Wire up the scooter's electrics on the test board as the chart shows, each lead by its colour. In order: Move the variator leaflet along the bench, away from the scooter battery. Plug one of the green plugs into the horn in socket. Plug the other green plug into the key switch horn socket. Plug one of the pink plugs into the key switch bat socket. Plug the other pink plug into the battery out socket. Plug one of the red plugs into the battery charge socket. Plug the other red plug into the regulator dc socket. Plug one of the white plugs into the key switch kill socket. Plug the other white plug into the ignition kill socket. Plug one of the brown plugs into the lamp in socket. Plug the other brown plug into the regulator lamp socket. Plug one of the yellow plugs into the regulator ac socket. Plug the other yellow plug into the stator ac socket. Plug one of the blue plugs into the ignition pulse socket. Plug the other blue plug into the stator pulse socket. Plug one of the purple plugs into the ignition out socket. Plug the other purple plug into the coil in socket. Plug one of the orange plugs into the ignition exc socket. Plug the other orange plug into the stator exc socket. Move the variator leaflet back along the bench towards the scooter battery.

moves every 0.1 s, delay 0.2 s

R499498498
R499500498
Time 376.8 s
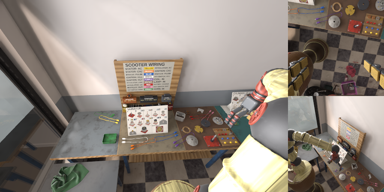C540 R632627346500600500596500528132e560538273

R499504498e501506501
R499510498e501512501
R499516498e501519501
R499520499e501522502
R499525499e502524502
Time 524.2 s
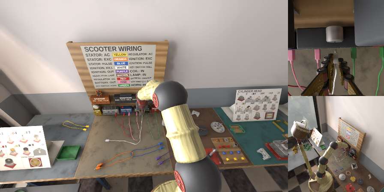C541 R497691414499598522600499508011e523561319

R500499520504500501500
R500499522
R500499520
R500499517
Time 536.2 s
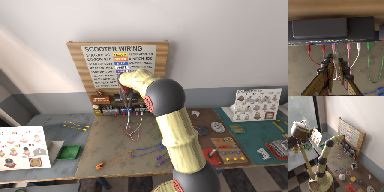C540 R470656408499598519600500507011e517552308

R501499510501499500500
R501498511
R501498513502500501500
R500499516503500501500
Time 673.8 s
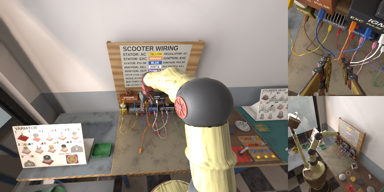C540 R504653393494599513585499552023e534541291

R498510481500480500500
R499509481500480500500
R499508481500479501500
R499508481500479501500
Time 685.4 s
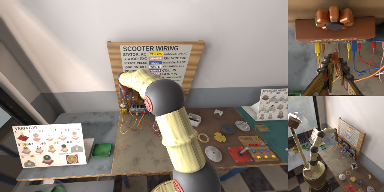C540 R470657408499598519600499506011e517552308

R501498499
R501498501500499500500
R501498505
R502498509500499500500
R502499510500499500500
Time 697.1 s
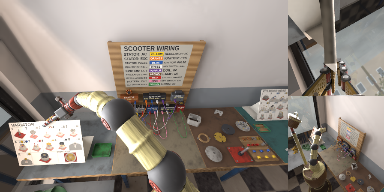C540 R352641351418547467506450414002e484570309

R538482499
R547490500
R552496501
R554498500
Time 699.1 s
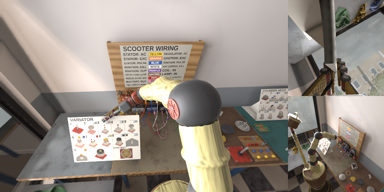C540 R449634354418547468506450414002e532543294

R555499501
R555499501
R554501503
R554503504
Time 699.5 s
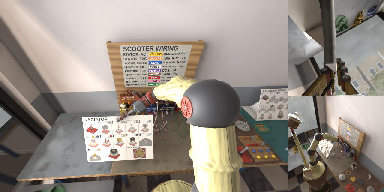C540 R472635355418547468506450414002e539542293

R554505506
R553507508
R553508509
R552509509
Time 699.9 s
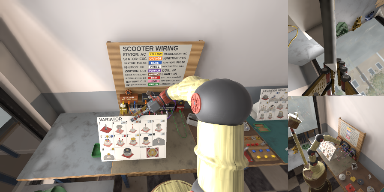C540 R490637358418547467506450414002e545543295

R549509512
R543509517
R535509527
R526509534499499501500
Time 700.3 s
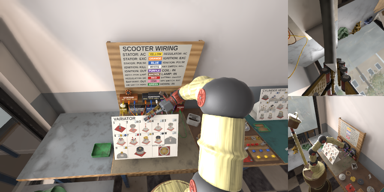C540 R509641363418547467506450414002e552547302

R518509540
R511511541500499500500
R507512534
R504514524
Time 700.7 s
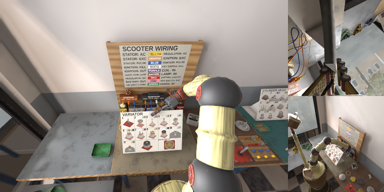C541 R517645378418546465508449414002e556555316

R502514512500501501500
R501512505
R500508501
R499504499
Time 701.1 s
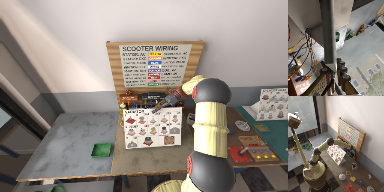C541 R519651384418546466508450414002e558560322

hold
hold
hold
hold
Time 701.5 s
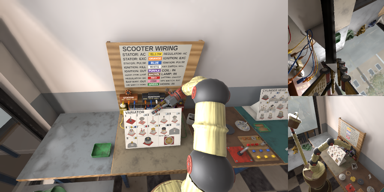C540 R519652385418547466508450414002e558561323

hold
hold
hold
hold
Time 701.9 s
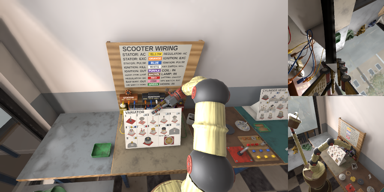C540 R519652385418547466508450414002e558561323

hold
hold
hold
hold
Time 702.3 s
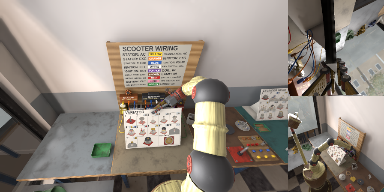C540 R519652385418547466508450414002e558561323

hold
hold
hold
hold
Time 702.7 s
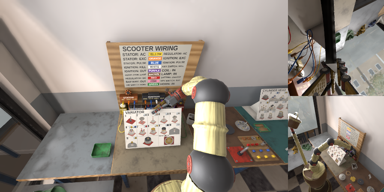C540 R519652385418547466508450414002e558561323

hold
hold
R500500499499500500538
hold
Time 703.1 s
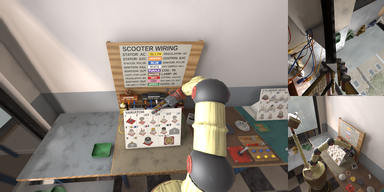C540 R519652385418547466508450414002e558561323

hold
hold
hold
hold
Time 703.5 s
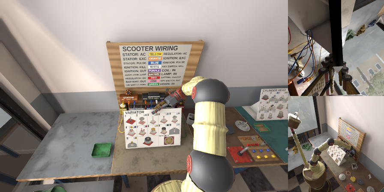C540 R519652385418546466507449414014e558561324

hold
hold
hold
hold
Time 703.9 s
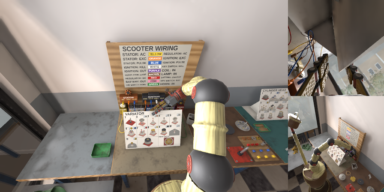C541 R519652385418546466508449414044e558561324

hold
R499497499
R499494501
R498489504
R498483508
R498476509
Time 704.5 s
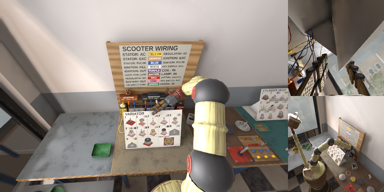C541 R518650386418546466508449414044e558561324

R499470510
R499464505
R499460500
R499454492
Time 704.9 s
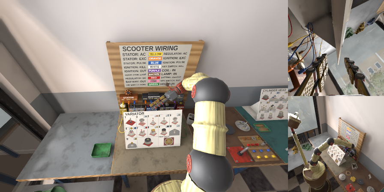C541 R518640390418546465507449414044e557559322

R499450486
R500451483
R500457484
R500468488
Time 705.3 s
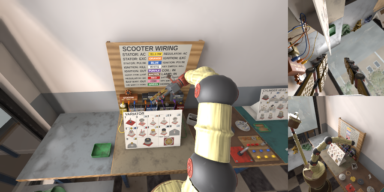C541 R518621386418547466507450414044e556551313

R500478492
R500487495
hold
hold
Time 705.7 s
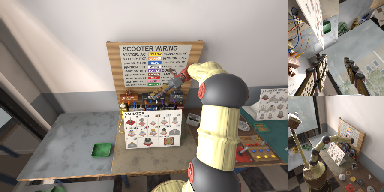C540 R519612383418547466507449414044e555548309

hold
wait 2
R498499498
R497500498
hold
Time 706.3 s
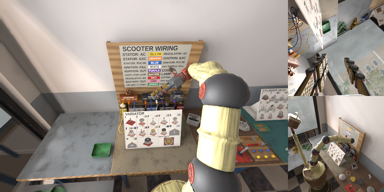C540 R519612382418546466507449414044e555548308

hold
hold
hold
hold
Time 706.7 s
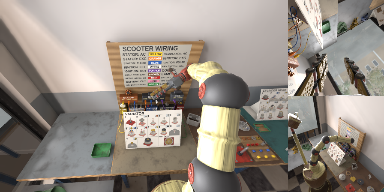C541 R518612382418546466507449414044e555548308

hold
hold
hold
hold
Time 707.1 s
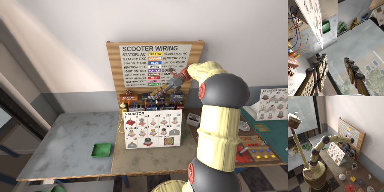C540 R518612382418546466507449414044e555548308

hold
hold
hold
hold
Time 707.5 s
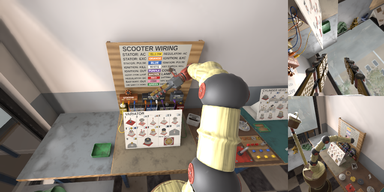C540 R518612382418546466507449414044e555548308

done
